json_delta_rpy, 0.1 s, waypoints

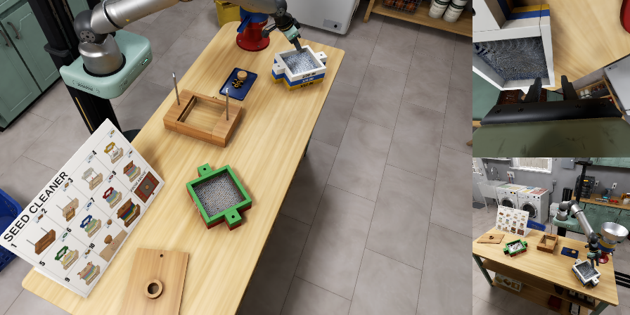R 683 451 105, 35 35 -87, -71 70 -1, 40. Base. Camera 953 -800 1052, -22 53 -82, 91 41 1

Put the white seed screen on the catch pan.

{"arm": {"position": {"x": 0.2, "y": -0.1, "z": -12.0}, "rotation": {"roll": 0.0, "pitch": 0.0, "yaw": -0.4}}, "base": {"forward": 0.0, "left": 0.7, "turn_left": 0.0}}
